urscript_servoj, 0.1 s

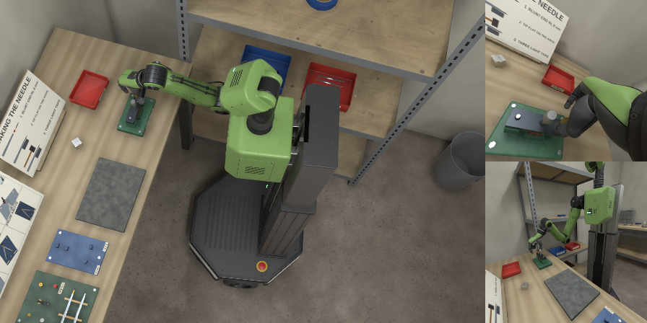R joints 10 16 126 -103 28, 479 -251 89, 0 1 -100, 90 -43 0, 23, tips 20 20 124, 15 72 125, 6 44 74, -10 40 66. Torso joints 679. Base. Camera 130 606 1774, -3 -36 -93, -99 -9 7
servoj([0.1816, 0.2741, 2.1993, -1.7960, 0.4808])
rq_move(194)
set_thumb([0.020, 0.020, 0.124])
set_index([0.015, 0.072, 0.125])
set_middle([0.006, 0.044, 0.074])
set_ring([-0.010, 0.040, 0.066])
set_torso([0.679])
set_base([0.000, 0.000, 0.0000])

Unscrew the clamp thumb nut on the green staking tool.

servoj([0.1380, 0.2954, 2.2537, -1.8101, 0.4901])
rq_move(196)
set_thumb([0.014, 0.021, 0.124])
set_index([0.015, 0.073, 0.125])
set_ring([-0.010, 0.040, 0.065])
set_base([0.000, 0.000, -0.0005])
